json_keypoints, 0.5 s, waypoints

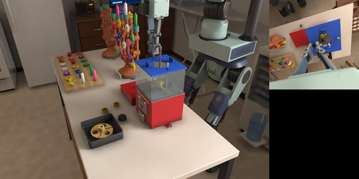R 534 127 281, 1 0 -100, 16 99 0, 15. Base. Camera 1033 771 578, -46 -73 -51, -84 55 -3
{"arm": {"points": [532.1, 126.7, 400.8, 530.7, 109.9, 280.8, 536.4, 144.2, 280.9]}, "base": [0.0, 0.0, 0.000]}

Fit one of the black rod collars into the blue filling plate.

{"arm": {"points": [532.1, 126.8, 389.3, 531.5, 113.8, 269.3, 535.9, 140.4, 269.4]}, "base": [-0.2, 0.0, 0.000]}
